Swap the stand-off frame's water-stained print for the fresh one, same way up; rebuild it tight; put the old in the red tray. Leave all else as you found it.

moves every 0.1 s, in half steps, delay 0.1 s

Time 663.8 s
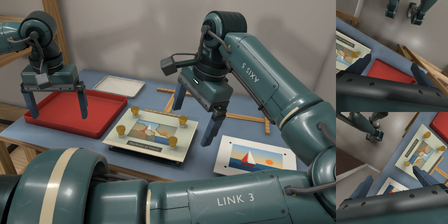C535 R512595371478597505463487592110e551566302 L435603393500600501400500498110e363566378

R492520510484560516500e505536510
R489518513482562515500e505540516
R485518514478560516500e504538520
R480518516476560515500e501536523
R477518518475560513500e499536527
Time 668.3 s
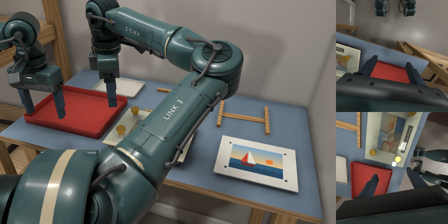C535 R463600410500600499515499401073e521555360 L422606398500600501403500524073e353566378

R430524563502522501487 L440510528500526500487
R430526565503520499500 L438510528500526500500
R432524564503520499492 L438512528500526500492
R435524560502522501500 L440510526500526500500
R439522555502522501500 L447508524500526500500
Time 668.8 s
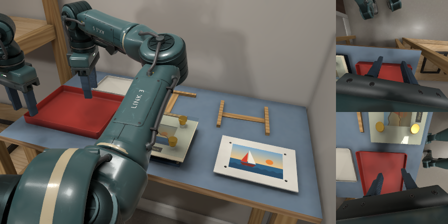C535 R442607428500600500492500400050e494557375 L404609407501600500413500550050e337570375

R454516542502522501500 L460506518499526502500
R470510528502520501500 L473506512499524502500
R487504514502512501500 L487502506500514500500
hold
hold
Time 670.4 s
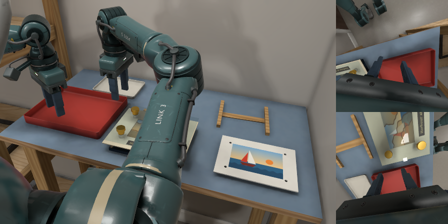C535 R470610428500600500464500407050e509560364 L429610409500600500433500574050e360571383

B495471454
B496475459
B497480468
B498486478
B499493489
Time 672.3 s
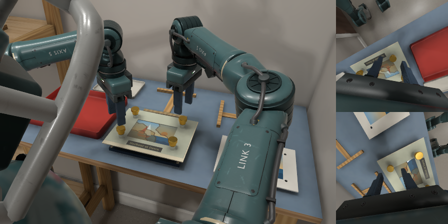C535 R512610412500600500448500415050e538560342 L468610401500600500447500585050e396571388

hold
R499516504500502500500 L503516505500504500500
R499534508500504500488 L505532510500508500488
R501550509500504500500 L506548513500508500500
R504552508500504500500 L505552510500508500500
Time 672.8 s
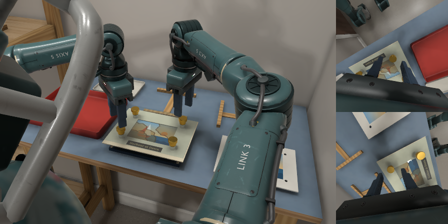C535 R512615413500600500446500416046e538563343 L469614402500600500451500587041e396574389

R503542505 L504542506500506500500
R499528502 L501528503
L500514500
hold
R500500500
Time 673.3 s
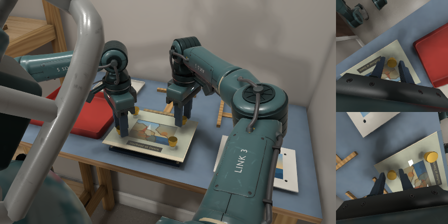C535 R512623414500600500445500417038e538566344 L470623403500600500454500589038e397578389

hold
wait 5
R499500502500500500477 L497500501500500500477
hold
hold
hold
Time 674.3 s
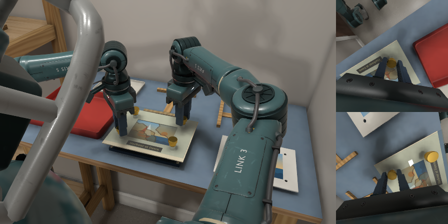C535 R512623414500600500445500417024e538566344 L469623403500600500454500589024e396578389

R500500500500492500500 L500500500500492500500
R500500500500450500500 L500500500500450500500
R500500500498406499500 L500500500500406500500
R500500500499384497500 L500500500499384502500
R500500500499380497500 L500500500499380502500
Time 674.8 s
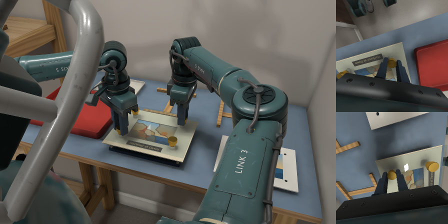C535 R512623414500600500489500401023e538567344 L469623403501600500418501557023e396578389

R500500500498382499500 L500500500499382502500
R500500500498382499500 L500500500499382502500
R500500500498382499500 L500500500499382502500
R500500500499380497500 L500500500499380502500
R500500500499380497500 L500500500499380502500
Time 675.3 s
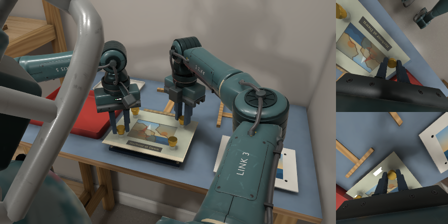C535 R512623414500600501585501447023e538569344 L469623403501600500412500452023e396578389

R500500500499380497500 L500500500499380502500
R500500500499380497500 L500500500499380502500
R500500500499382497500 L500500500499382502500
R500500500499382497500 L500500500499382502500
R500500500499382497500 L500500500497382501500
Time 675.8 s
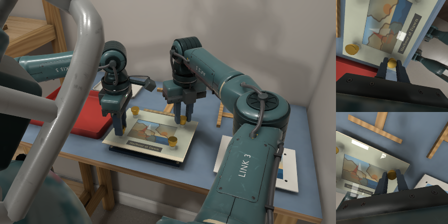C535 R512623414499600501585500553023e539570344 L469623403500600500505500400023e396578389

R500500500499380497500e497500501 L500500500497380501500e500492500
R500500500499380497500 L500500500499380502500
R500500500499380497500 L500500500499380502500
R500500500499382497500 L500500500499382502500
R500500500499382497500 L500500500500382500500
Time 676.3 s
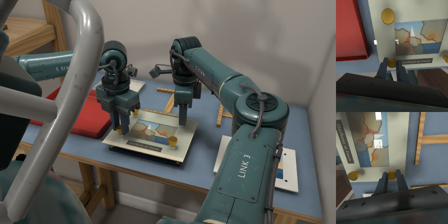C535 R512623414500600501489499599023e539571344 L469623403500600500593500462023e396577389

R500500500498382499500 L500500500500382500500
R500500500498380499500 L500500500499380502500
R500500500499382497500 L500500500499382502500
R500500500497380497500 L500500500499380502500
R500500500497388497510 L500500500499388502510
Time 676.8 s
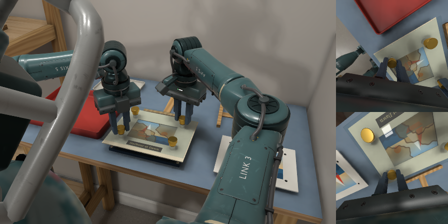C535 R512623414500600501406499534023e539571344 L469623403501600500575499566023e396577389

R500500500499430497509 L500500500499430502509
hold
hold
R500500500500500500500
hold
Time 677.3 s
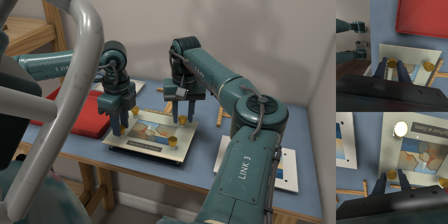C535 R512623414500600501400500492032e538572344 L469623404500600500541500591032e396577389

R500500500500508500500 L500500500500508500500
R500500500500550500500 L500500500500550500500
R500500500502594501500 L500500500500594500500
R500500500502616501500 L500500500500614500500
R500500500501620503500 L500500500501618498500
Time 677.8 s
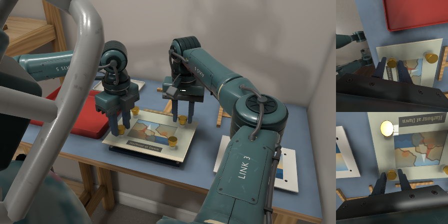C535 R512623414501600501408500538032e538571344 L469623403500600500578500562032e396577389

R500500500501618503500 L500500500499620497500
R502500501502620501500 L500500500500620500500
R500500500502618501500 L500500500500618500500
R500500500502620501500e497488501 L500500500501620498500
R500500500502618501500 L500502500501618498500
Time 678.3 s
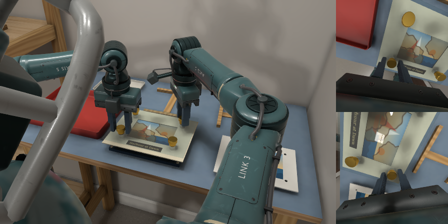C535 R512623414500600501494499600032e538570344 L469623403500600500590500457032e396577389

R500500500501620503500 L500502500500618500500
R500500500501620503500 L500500500500620500500
R500500500502620501500 L500500500501620498500
R498500499502618501500 L498500499501618498500
R500500500502616501500 L500500500500618500500
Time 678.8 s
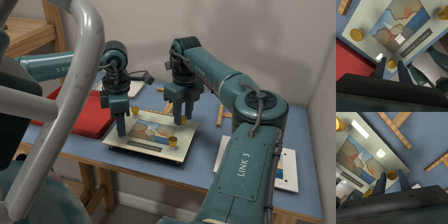C535 R511623414500600501588499548032e538569344 L469623404500600500500500400032e396578389

R502500501502618501500 L500500500500620500500
R500500500501620503500 L500500500500618500500
R500500500501620503500 L500500500501618498500
R500500500500620500500 L500500500501620498500
R500500500500618500500 L500502500500620500500
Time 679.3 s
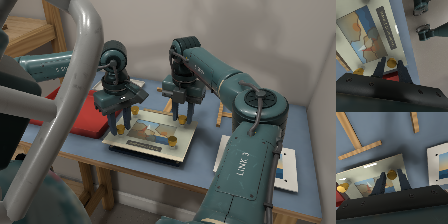C535 R512623414500600501582500443032e538568344 L469623403500600500410500456032e396578389

R500500500502618501500 L500500500500620500500
R500500500502620501500 L500500500500618500500
R500500500502618501500 L500500500500618500500
R500500500502620501500 L500500500500620500500
R500500500501610503489 L500500500500610500489
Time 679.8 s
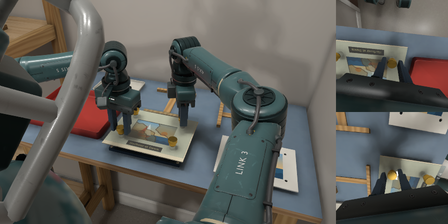C535 R512623414501600500495501400032e538568344 L469623404500600500415500553032e396578389

R500500500501568503500 L500500500500568500500
R500500500500526500500 L500500500500524500500
L500500500500504500500
R500500500500492500500 L500500500500492500500
R500500500500448500500 L500500500500450500500
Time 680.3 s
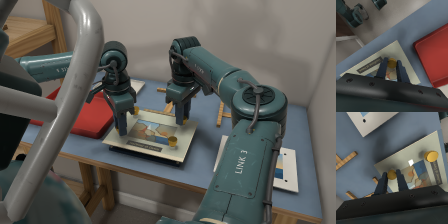C535 R511623414500600500445500416024e538567344 L469623403500600500453500588024e396578389

R500500500498404499500 L500500500500406500500
R500500500499386497500 L500500500500386500500
R502500501499384497500e500502500 L500500500500382500500e500492500
R502500501498382499500 L500500500500380500500
R500500500498380499500 L500500500499380502500
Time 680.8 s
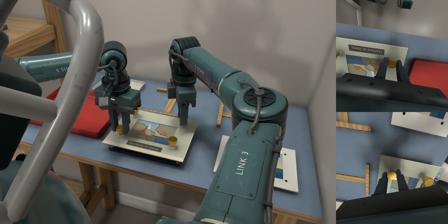C535 R511623414500600500533500405024e538568344 L469623403500600500401500517024e396577389

R500500500498380499500 L500500500499380502500
R500500500498380499500 L500500500500382500500
R500500500499382497500 L500500500500382500500
R500500500501382498500 L500500500499380502500
R499500502498380499500 L500500500499380502500
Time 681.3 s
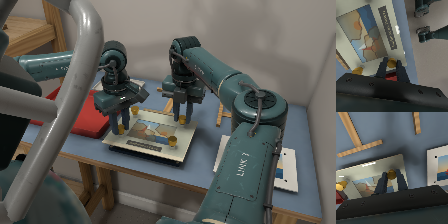C535 R512623414500600500599500488024e539569344 L469623403500600500442500418024e396577389

R499500502498380499500 L500500500500382500500
R500500500498380499500 L500500500500380500500
R500500500498382499500 L500500500499382502500
R498500499498382499500 L500500500499382502500
R498500499500380500500 L500500500500380500500
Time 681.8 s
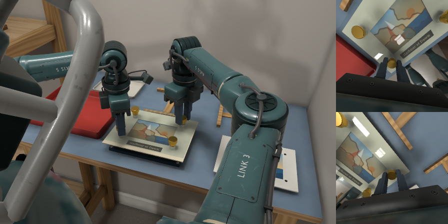C535 R512623414500600500554500584024e538571344 L469623403500600500548500412024e396577389

R498500499498380499500 L500500500500382500500
R498500499498382499500 L500500500499382502500
R498500499498382499500 L500500500499380502500
R498500499498380499500 L500500500499380502500
R498500499498380499500 L500500500500382500500
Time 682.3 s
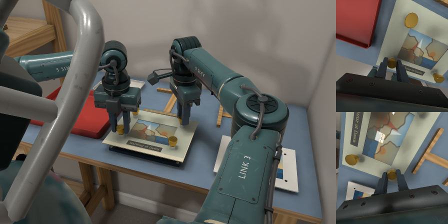C535 R512623415500600501457499591024e538571344 L469623403500600500600500494024e396577389

R498500499498382499500 L500500500500382500500e500492500
R499500497498382499500 L500500500499382502500
R499502497498388499500 L500500500499388502500
R499502497498430499500 L500500500499430502500
R499502497498476499500 L500500500500476500500
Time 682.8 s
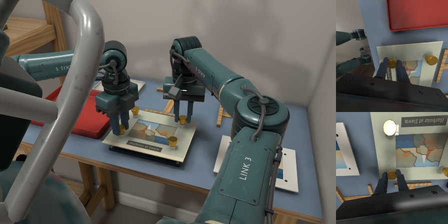C535 R512623415500600501400500496024e539572344 L469623403500600500545500589024e396576389

hold
hold
R500500500500500500500
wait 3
R500500500500500500508 L500500500500500500508
hold
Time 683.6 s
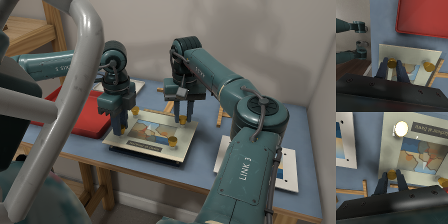C535 R512623415500600501400500491024e539572344 L469623403500600500541500591024e396576389

hold
hold
R500500500500504500500 L500500500500504500500
R501500498500542500500 L502500501500540500500
R501502498500590500500 L502500501500588500500
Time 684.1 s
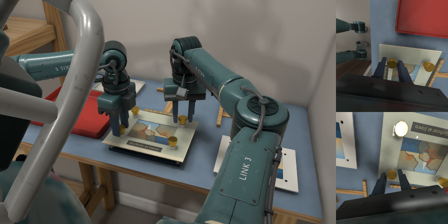C535 R512623415500600501400500492032e539572344 L469623403500600500542500591032e396576389

R501502498500614500500 L500500500500614500500
R500500500500616500500 L500500500501616498500
R500498500502618501500 L500500500501618498500
R500500500502620501500 L500500500501620498500
R502502501502618501500 L500500500501618498500
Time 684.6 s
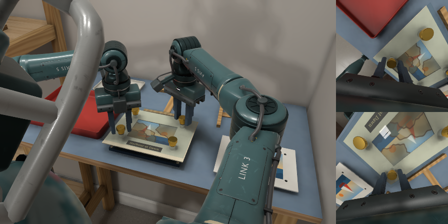C535 R512623414501600500448500585032e538572344 L469623403500600500600500504032e396577389

R500500500502618501500 L500500500500618500500
R500500500502618501500 L500500500500618500500
R500500500502620501500 L500500500501618498500
R500500500502620501500 L500500500501618498500
R500500500502618501500 L500500500501620498500
